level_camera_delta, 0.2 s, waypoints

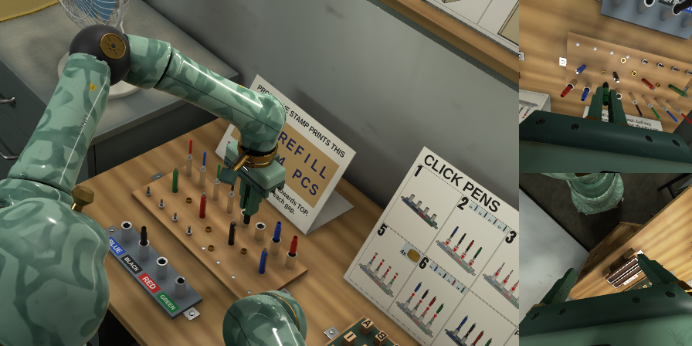R 79 915 511, 0 100 0, -21 0 98, 110. L 87 1022 1014, 0 100 0, -67 -1 74, 11. Base. Camera 1159, 7 68 73, 99 -10 0

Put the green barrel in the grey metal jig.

R500500500500500500500 L462495460500501501498 B500500500
